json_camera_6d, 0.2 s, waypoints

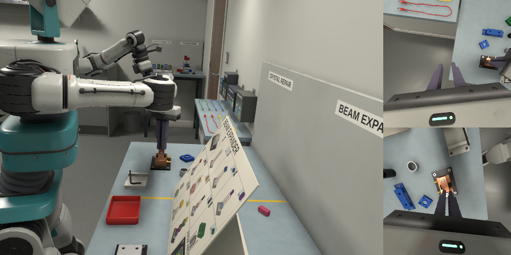R -117 73 1133, -6 95 31, -93 -17 33, 8. L -172 -138 1295, 23 88 41, 34 32 -89, 28. Base. Camera 497, 6 -95 -31
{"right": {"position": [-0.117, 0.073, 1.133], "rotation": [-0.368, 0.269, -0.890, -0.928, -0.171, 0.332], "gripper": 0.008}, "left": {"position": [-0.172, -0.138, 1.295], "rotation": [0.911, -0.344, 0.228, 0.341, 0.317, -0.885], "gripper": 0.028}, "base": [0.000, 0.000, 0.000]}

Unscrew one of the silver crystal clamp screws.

{"right": {"position": [-0.117, 0.073, 1.134], "rotation": [-0.368, 0.269, -0.890, -0.928, -0.171, 0.332], "gripper": 0.023}, "left": {"position": [-0.172, -0.138, 1.295], "rotation": [0.911, -0.344, 0.228, 0.341, 0.317, -0.885], "gripper": 0.028}, "base": [0.000, 0.000, 0.000]}
